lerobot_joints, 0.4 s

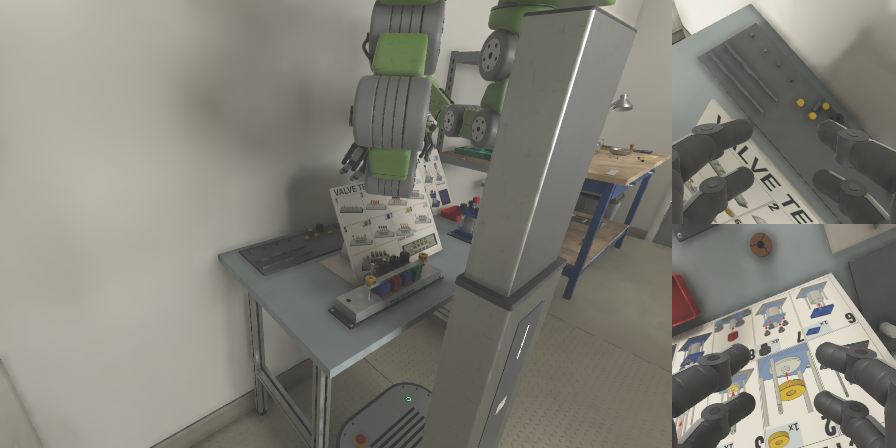R joints 30 -2 80 34 121 146 21, 481 -433 284, 0 0 -100, 35 94 0, 42, tips 19 -29 147, 18 29 147, -18 28 147, -18 -28 147. L joints -54 -49 83 86 89 140 -57, 378 33 314, 53 25 -81, 69 -68 23, 41, tips 19 29 147, 18 -28 147, -18 -28 147, -18 28 146. Torso joints 836. Base. Camera -329 688 551, 69 -60 -40, -64 -77 4
{"right_j1.pos": 30.4, "right_j2.pos": -1.7, "right_j3.pos": 79.9, "right_j4.pos": 33.9, "right_j5.pos": 121.3, "right_j6.pos": 146.2, "right_j7.pos": 21.4, "right_grip.pos": 33, "right_thumb_x.pos": 18.8, "right_thumb_y.pos": -29.2, "right_thumb_z.pos": 146.8, "right_index_x.pos": 18.4, "right_index_y.pos": 28.8, "right_index_z.pos": 146.7, "right_middle_x.pos": -18.4, "right_middle_y.pos": 28.4, "right_middle_z.pos": 146.5, "right_ring_x.pos": -18.4, "right_ring_y.pos": -28.5, "right_ring_z.pos": 147.0, "left_j1.pos": -53.9, "left_j2.pos": -48.5, "left_j3.pos": 83.4, "left_j4.pos": 85.8, "left_j5.pos": 88.7, "left_j6.pos": 140.0, "left_j7.pos": -56.9, "left_grip.pos": 32, "left_thumb_x.pos": 18.6, "left_thumb_y.pos": 28.5, "left_thumb_z.pos": 146.8, "left_index_x.pos": 18.4, "left_index_y.pos": -28.4, "left_index_z.pos": 146.5, "left_middle_x.pos": -18.4, "left_middle_y.pos": -28.4, "left_middle_z.pos": 146.7, "left_ring_x.pos": -18.4, "left_ring_y.pos": 28.3, "left_ring_z.pos": 146.4, "t1.pos": 836.1, "forward.pos": 0.0, "left.pos": 0.0, "turn_left.pos": 0.0}

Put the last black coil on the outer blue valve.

{"right_j1.pos": 30.5, "right_j2.pos": -1.8, "right_j3.pos": 80.1, "right_j4.pos": 33.8, "right_j5.pos": 121.2, "right_j6.pos": 146.3, "right_j7.pos": 21.3, "right_grip.pos": 33, "right_thumb_x.pos": 18.8, "right_thumb_y.pos": -29.2, "right_thumb_z.pos": 146.8, "right_index_x.pos": 18.4, "right_index_y.pos": 28.3, "right_index_z.pos": 146.6, "right_middle_x.pos": -18.4, "right_middle_y.pos": 28.5, "right_middle_z.pos": 146.3, "right_ring_x.pos": -18.4, "right_ring_y.pos": -28.4, "right_ring_z.pos": 147.1, "left_j1.pos": -38.7, "left_j2.pos": -22.3, "left_j3.pos": 77.4, "left_j4.pos": 62.3, "left_j5.pos": 106.7, "left_j6.pos": 129.8, "left_j7.pos": -73.8, "left_grip.pos": 32, "left_thumb_x.pos": 18.6, "left_thumb_y.pos": 28.7, "left_thumb_z.pos": 147.0, "left_index_x.pos": 18.4, "left_index_y.pos": -28.4, "left_index_z.pos": 146.5, "left_middle_x.pos": -18.4, "left_middle_y.pos": -28.3, "left_middle_z.pos": 146.4, "left_ring_x.pos": -18.4, "left_ring_y.pos": 28.5, "left_ring_z.pos": 146.5, "t1.pos": 836.0, "forward.pos": 0.0, "left.pos": 0.0, "turn_left.pos": 0.0}
